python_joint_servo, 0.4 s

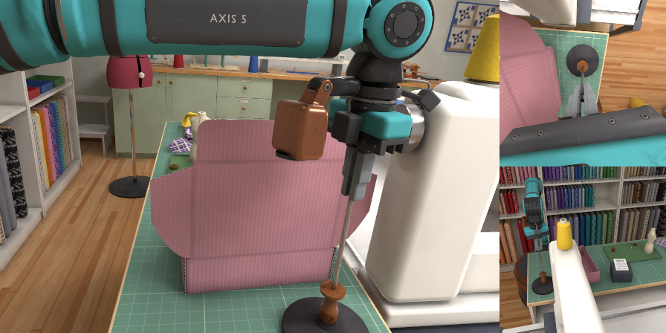R joints 0 4 83 0 92 162, 700 0 274, 0 0 -100, 30 -95 0, 7. Camera 472 -449 487, 15 92 -37, 99 -13 8
arm.servo_j([-0.002, 0.074, 1.449, -0.004, 1.613, 2.836])
arm.gripper.move(0.007)

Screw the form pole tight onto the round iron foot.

arm.servo_j([-0.001, 0.076, 1.448, -0.003, 1.614, 2.836])
arm.gripper.move(0.019)
